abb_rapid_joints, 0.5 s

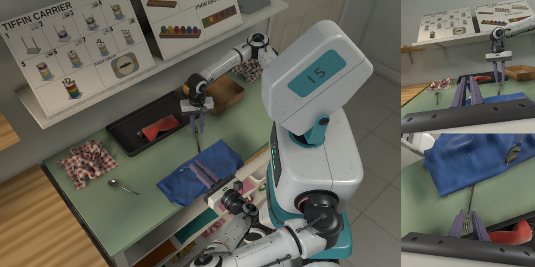R joints 107 70 -115 114 -88 80 -61, 403 -343 835, 0 0 -100, 97 22 0, 24. L joints 81 25 -128 133 -44 -74 -66, 394 -75 935, 69 -72 1, -72 -69 0, 12. Torso joints 292. Base. Camera 342 685 1942, 3 -67 -74, -100 -5 0
T_ROB_R: MoveAbsJ [107.4,69.9,-114.8,113.5,-87.9,80.1,-60.8], vmax, fine, tool0;
T_ROB_R: g_MoveTo 24.0;
T_ROB_L: MoveAbsJ [81.1,24.8,-128.1,133.2,-44.4,-74.2,-66.2], vmax, fine, tool0;
T_ROB_L: g_MoveTo 12.0;
Set_torso [291.8];
Set_base [0.0,0.0,0.0];

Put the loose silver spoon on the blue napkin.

T_ROB_R: MoveAbsJ [107.5,69.9,-114.8,113.5,-87.8,80.2,-60.9], vmax, fine, tool0;
T_ROB_L: MoveAbsJ [78.4,28.4,-127.6,135.9,-42.4,-71.9,-70.4], vmax, fine, tool0;
T_ROB_L: g_MoveTo 9.6;
